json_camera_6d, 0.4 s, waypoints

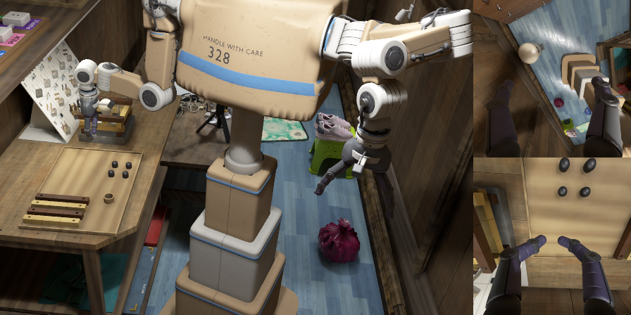R -506 -85 1772, -8 81 57, -6 57 -82, 18, tips 0 -18 146, 0 17 146. L 241 88 1032, -7 81 58, -91 -29 29, 126, tips 0 75 146, 0 -74 147. Base. Camera 1113, 7 -82 -57
{"right": {"position": [-0.506, -0.085, 1.772], "rotation": [0.995, 0.098, -0.004, -0.060, 0.571, -0.819], "gripper": 0.018, "thumb": [0.000, -0.018, 0.146], "index": [0.000, 0.017, 0.146]}, "left": {"position": [0.241, 0.088, 1.032], "rotation": [-0.406, 0.503, -0.763, -0.911, -0.290, 0.294], "gripper": 0.126, "thumb": [0.000, 0.075, 0.146], "index": [0.000, -0.074, 0.147]}, "base": [0.000, 0.000, 0.000]}

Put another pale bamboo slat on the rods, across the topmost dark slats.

{"right": {"position": [-0.531, 0.018, 1.674], "rotation": [0.996, 0.088, 0.010, -0.042, 0.568, -0.822], "gripper": 0.018, "thumb": [0.000, -0.017, 0.146], "index": [0.000, 0.016, 0.146]}, "left": {"position": [0.241, 0.088, 1.032], "rotation": [-0.406, 0.502, -0.763, -0.911, -0.291, 0.293], "gripper": 0.126, "thumb": [0.000, 0.075, 0.146], "index": [0.000, -0.074, 0.147]}, "base": [0.000, 0.000, 0.000]}
